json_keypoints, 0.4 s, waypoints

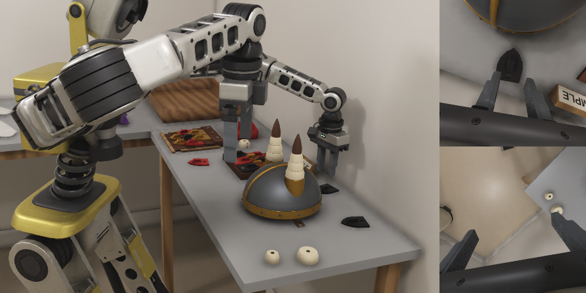R 379 -140 334, 0 0 -100, 0 100 0, 110. L 523 411 68, 0 0 -100, -72 70 0, 36. Base. Camera 553 -944 651, -23 90 -37, 97 26 2
{"right": {"points": [378.8, -139.9, 454.2, 378.8, -204.8, 334.1, 378.9, -74.8, 334.2]}, "left": {"points": [522.9, 410.7, 187.7, 503.2, 430.5, 67.7, 543.2, 391.6, 67.7]}, "base": [0.0, 0.0, 0.000]}

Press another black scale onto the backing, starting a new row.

{"left": {"points": [526.4, 408.0, 155.9, 506.4, 427.4, 35.9, 547.1, 389.3, 35.9]}}
